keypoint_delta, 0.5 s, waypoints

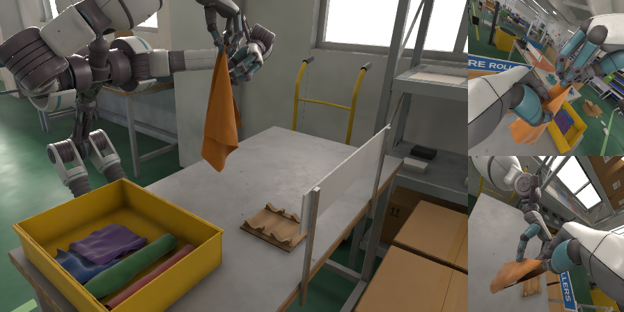R -28 129 1033, 7 98 -20, 93 0 36, 0, tips 17 51 153, 29 62 155, 7 64 154. L -21 213 1056, -75 47 -46, -53 0 85, 27, tips 21 -34 153, 30 -82 155, 6 -82 155. Base. Camera 1465, 0 42 91, 100 -1 0

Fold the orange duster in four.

R500500500500500500500500500t507530487i499479491m500491496 L500500500502500496498500504t500500500i500500500m500500500 B500500500
